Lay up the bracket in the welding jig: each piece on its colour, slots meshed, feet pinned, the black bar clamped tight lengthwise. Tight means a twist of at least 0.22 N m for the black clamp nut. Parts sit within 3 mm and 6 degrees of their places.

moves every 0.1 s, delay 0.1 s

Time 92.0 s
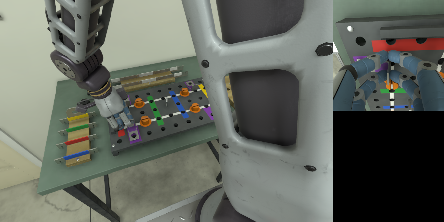C548 R462607330521597507468501595000t518493646i518507646m482508647r482492647e501478287

R500506500
R500505500
R500504500
hold
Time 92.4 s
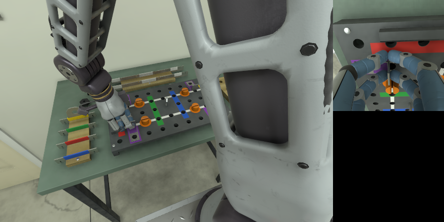C548 R463610330521597507468501595000t518493646i518507646m482508647r482493647e500478288

hold
R500499500
Rt500499500i500500499m500498498r500502498
Rt500494500i500505500m500504499r500496499
Rt500492501i500509501m500507500r500492500
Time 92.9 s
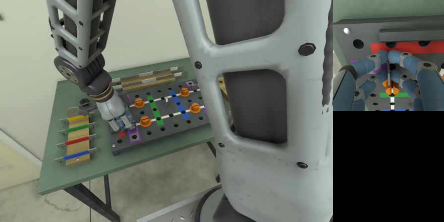C548 R463610330521597507468501595000t518493646i518507646m482508647r482492647e499478288

Rt500493501m500508500r500492500
hold
R500498500m500502500r500498500
R500489500t500498500i500502500m500502500r500498500
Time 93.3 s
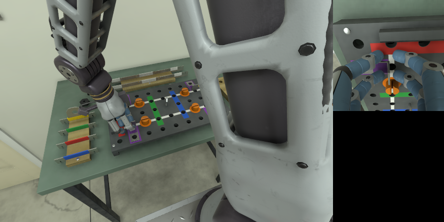C548 R463610330521597507468501595014t518485647i518515646m482516646r482485646e499478288

R501479502m500501500
R503472514500500501500
R505472528499500502500
R509481544499500504500
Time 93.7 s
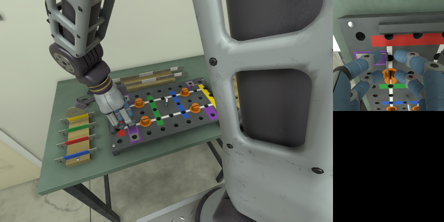C548 R463602333521598507468500595017t518483647i518516646m482517646r482483646e504476286

R511492555499500505500
R512498560498500505500
R512500560498499504500
R512500560499499504500
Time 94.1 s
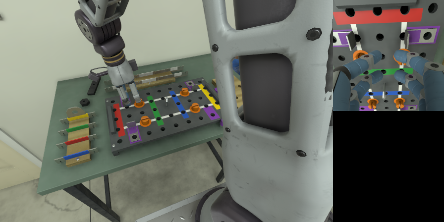C548 R467597354514599504468501595018t518483647i518517646m482517646r482483646e507478294

R512500560499500505500
R512500560499500505500
R512501560499500505500
R511505556499500505500
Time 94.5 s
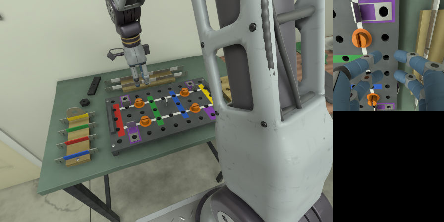C548 R472597380507600501467501594018t518483647i518517646m482517646r482483646e508485310

R510511551500500504500
R507517535500500503500
R504519519
R501513507
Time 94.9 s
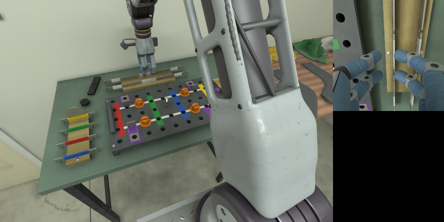C548 R475601400501600499467501594018t518483647i518517646m482517646r482483646e508494324

hold
hold
hold
R499509501
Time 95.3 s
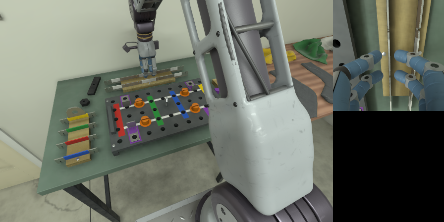C548 R476605402500600500467500594018t518483647i518517646m482517646r482483646e508496327

R499517501500499500500
R500521501
R500518500
R500517500
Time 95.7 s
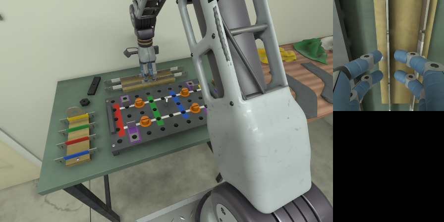C548 R476611403500600500466501594018t518483647i518517646m482517646r482483646e507498329

R500513500
R500508500
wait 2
Rt500503500i500497500m500497500r500503500
Rt500504500i500496500m500496500r500504500
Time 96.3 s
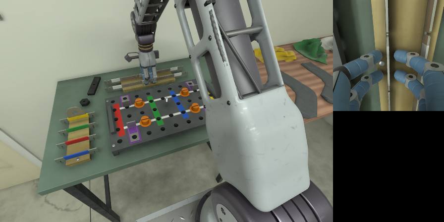C548 R475615403500600500466500594018t518483646i518517646m482517646r482483646e506500331

Rt500505500
Rt500505500i500496500m500496500r500504500
Rt500505500i500496500m500496500r500504500
Rt500505500i500496500m500496500r500504500
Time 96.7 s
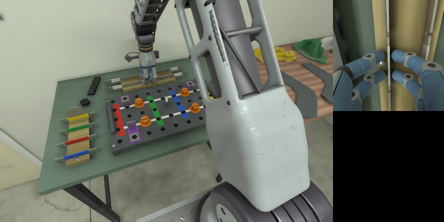C548 R475615402500600499466501594010t518487647i518512646m482513646r482487646e506500331

Rt500505500i500496500m500496500r500504500
Rt500505500i500496500m500496500r500504500
Rt500505500i500495500m500496500r500504500
Rt500505500i500500501m500495500r500499500
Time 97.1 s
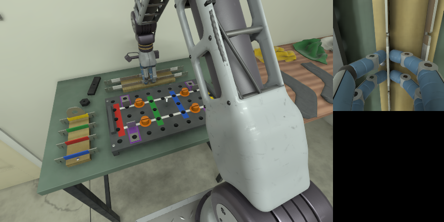C548 R475615402500600499466501594001t518491647i518508647m482508647r482491647e506500331

Rt500511494i500484492m500484492r500516492
Rt500523486i500468479m500469479r500532479
Rt500530478i500458466m500459466r500542467
Rt500529480i500459468m500460468r500541469
